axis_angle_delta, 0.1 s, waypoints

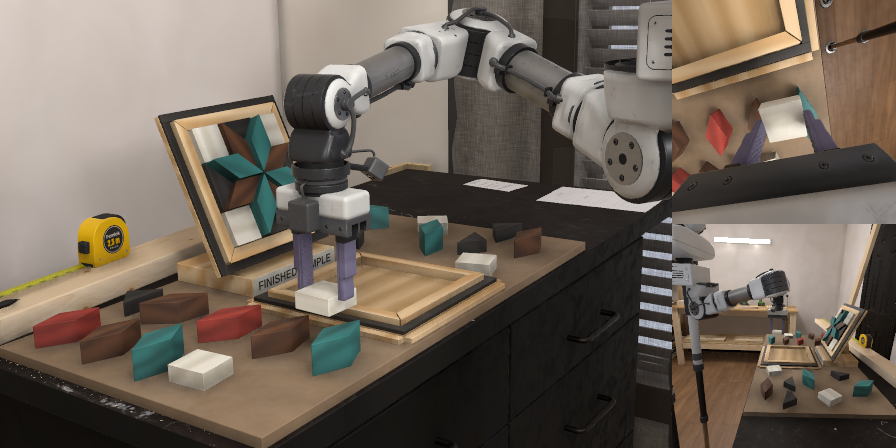R 567 225 102, 0 0 -100, -100 5 0, 53. Base. Camera -95 1076 460, 58 -77 -25, -80 -59 -4

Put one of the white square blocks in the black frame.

position: -0.1 -5.5 -0.5; rotation: -0.18 0.00 -0.98 2.0; gripper: 4.5
base: 0.0 0.0 0.0
